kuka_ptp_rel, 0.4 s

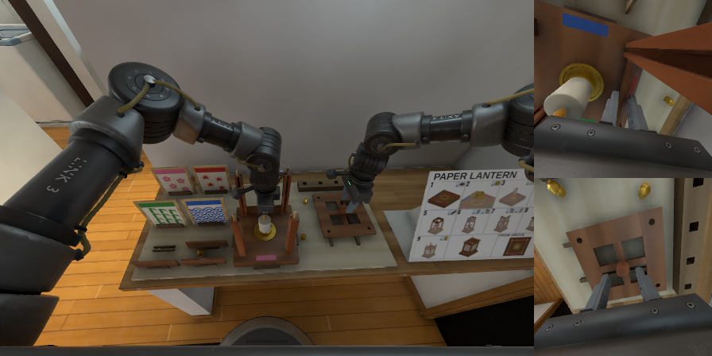R joints 101 33 -124 101 -61 4 62, 521 -279 93, 0 0 -100, 100 7 0, 44. L joints 99 -5 -123 92 -57 1 99, 510 1 85, 13 1 -99, 99 4 13, 17. Torso joints 698. Base. Head 0 48. Camera 129 -8 657, 67 0 -74, 0 -100 -1

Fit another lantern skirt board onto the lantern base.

R: PTP_REL {A1 0.02, A2 0.03, A3 0.01, A4 0.12, A5 -0.01, A6 -0.07, A7 0.08}
L: PTP_REL {A1 1.63, A2 0.37, A3 0.82, A4 1.14, A5 -0.64, A6 1.01, A7 0.61}
L: GRIP(20.8)
